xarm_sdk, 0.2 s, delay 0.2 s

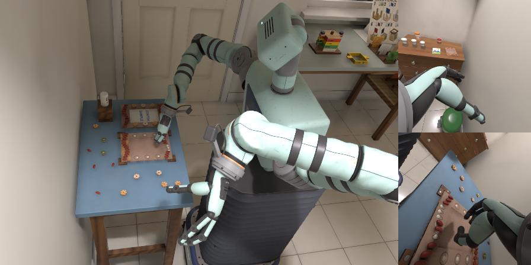R 387 -185 44, 25 -11 -96, 37 93 -1, 11, tips 14 23 91, 14 56 91, 6 37 62. L 425 411 479, 83 -2 -55, 16 -95 28, 81, tips 13 10 103, 18 -89 104, 3 -89 105. Base. Camera 512 721 1023, -22 -67 -71, -98 17 13
right.set_servo_cartesian([387.2, -184.9, 43.8, -179.5, 15.6, 158.5])
right.set_gripper_position(113)
right.move_thumb(14.1, 23.0, 90.7)
right.move_index(14.4, 56.1, 91.5)
right.move_middle(5.7, 36.6, 62.3)
left.set_servo_cartesian([424.7, 411.3, 478.8, 153.2, -51.9, 31.1])
left.set_gripper_position(850)
left.move_thumb(12.7, 10.3, 103.3)
left.move_index(17.8, -89.0, 104.3)
left.move_middle(3.4, -89.5, 105.3)
base.move(0.0, 0.0, 0.0)

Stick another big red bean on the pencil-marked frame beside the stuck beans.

right.set_servo_cartesian([437.9, -168.7, 53.1, -180.2, 22.3, 142.3])
right.set_gripper_position(115)
right.move_thumb(14.1, 22.4, 90.6)
right.move_index(13.7, 56.1, 91.3)
right.move_middle(5.7, 36.6, 62.5)
left.set_servo_cartesian([424.9, 411.3, 478.7, 153.3, -52.0, 31.1])
